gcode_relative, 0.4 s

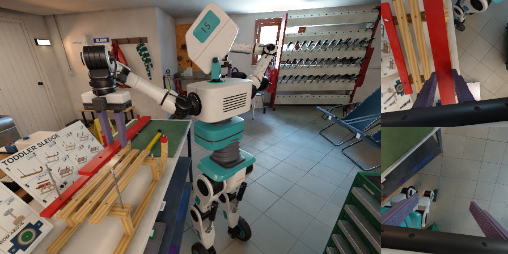R 320 -300 366, 0 0 -100, 0 -100 0, 128. L -62 567 337, 0 1 -100, -70 -71 -1, 37. Base. Camera -618 654 602, 75 -52 -40, -58 -81 -4

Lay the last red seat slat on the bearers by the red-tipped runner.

T2 G91 G1 X-12.2 Y-15.4 Z-18.3 A0.0 B0.0 C0.0 S27.2
